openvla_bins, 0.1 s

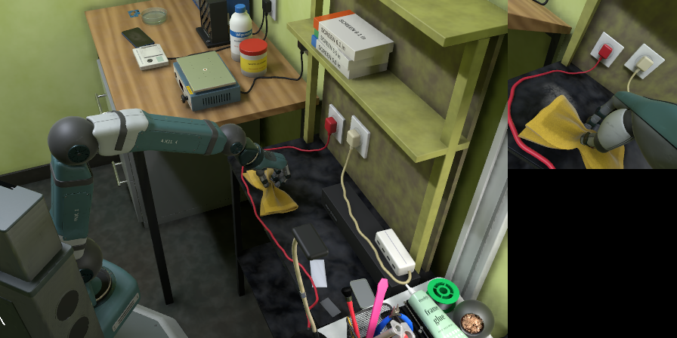R 45 36 1431, -2 67 74, 96 -21 21, 7, tips 15 36 125, 22 54 126, 4 61 124. Camera 1672, -2 -75 -66

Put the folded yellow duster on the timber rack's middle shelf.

128 121 122 128 128 128 0 128 128 128 128 128 128 128 128 128
